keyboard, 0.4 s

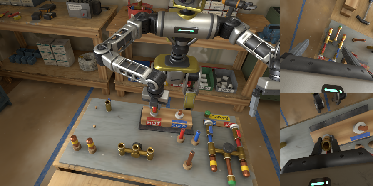R 75 635 600, 6 97 25, 97 0 -24, 27. L 449 474 420, 0 93 -36, -100 0 2, 110. Base. Camera 739, 0 67 74, 100 0 0

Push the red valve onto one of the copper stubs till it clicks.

R> z25
